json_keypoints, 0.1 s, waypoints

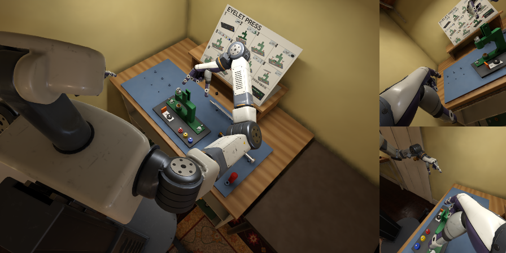R 525 -98 281, -58 11 -81, 19 98 -1, 71, tips 16 -11 123, 15 105 124, 6 44 74, -10 40 66, -22 39 60. L 420 300 221, 32 -12 -94, -88 32 -34, 71, tips 15 12 123, 15 -105 123, 6 -44 74, -10 -41 66, -22 -40 59. Base. Camera -52 -281 961, 49 16 -86, 39 -92 5
{"right": {"points": [594.1, -110.5, 378.5, 516.3, -142.0, 281.5, 533.9, -53.1, 280.9], "thumb": [15.7, -11.1, 123.4], "index": [15.3, 105.2, 123.9], "middle": [6.5, 43.5, 73.9], "ring": [-10.0, 40.1, 65.8], "little": [-21.5, 38.7, 59.5]}, "left": {"points": [382.1, 314.0, 334.0, 379.9, 314.6, 205.7, 460.6, 285.1, 236.7], "thumb": [14.8, 11.9, 122.7], "index": [14.7, -105.2, 123.4], "middle": [6.4, -43.6, 74.0], "ring": [-10.0, -40.6, 66.4], "little": [-21.6, -39.6, 59.2]}, "base": [0.0, 0.0, 0.000]}

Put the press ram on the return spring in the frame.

{"right": {"points": [590.6, -126.0, 371.2, 512.9, -153.3, 274.7, 528.3, -72.1, 274.7], "thumb": [15.5, -3.6, 124.3], "index": [15.3, 97.3, 124.9], "middle": [6.5, 43.5, 74.0], "ring": [-10.1, 40.2, 65.3], "little": [-21.3, 38.6, 59.5]}, "left": {"points": [382.0, 313.4, 334.5, 379.1, 314.9, 205.9, 461.0, 285.5, 237.0], "index": [14.6, -105.2, 123.4], "middle": [6.4, -43.6, 73.9], "ring": [-10.0, -40.6, 66.6], "little": [-21.2, -39.6, 58.3]}, "base": [-0.1, -0.1, 0.000]}
